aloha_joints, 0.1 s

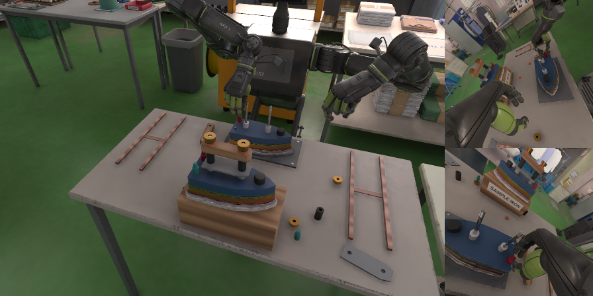R joints 137 21 -113 124 88 -74 110, 395 -45 123, 0 0 -100, 99 -17 0, 13, tips 15 32 124, 24 62 125, 7 60 126, -10 40 66, -21 39 59. L joints 103 57 -69 83 117 -92 -30, 472 268 222, -5 -2 -100, -40 92 0, 29, tips 15 -25 124, 24 -69 125, 6 -69 125, -10 -41 66, -22 -39 59. Torso joints 234. Base. Camera 1228 191 667, -72 -26 -64, -34 94 0
[1.797, 0.986, -1.212, 1.445, 2.049, -1.609, -0.515, 0.31, 0.015, -0.025, 0.124, 0.024, -0.069, 0.125, 0.006, -0.069, 0.125, -0.010, -0.041, 0.066, -0.022, -0.039, 0.059, 2.382, 0.362, -1.972, 2.167, 1.532, -1.297, 1.912, 0.14, 0.015, 0.032, 0.124, 0.024, 0.062, 0.125, 0.007, 0.060, 0.126, -0.010, 0.040, 0.066, -0.021, 0.039, 0.059, 0.234, 0.000, 0.000, 0.000]

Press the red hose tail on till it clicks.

[1.797, 0.986, -1.212, 1.444, 2.049, -1.609, -0.515, 0.31, 0.015, -0.024, 0.124, 0.024, -0.070, 0.125, 0.006, -0.070, 0.125, -0.010, -0.041, 0.066, -0.022, -0.039, 0.059, 2.373, 0.361, -1.979, 2.177, 1.515, -1.293, 1.927, 0.06, 0.015, 0.036, 0.124, 0.024, 0.058, 0.125, 0.007, 0.056, 0.126, -0.010, 0.041, 0.065, -0.022, 0.039, 0.059, 0.234, 0.000, 0.000, 0.000]
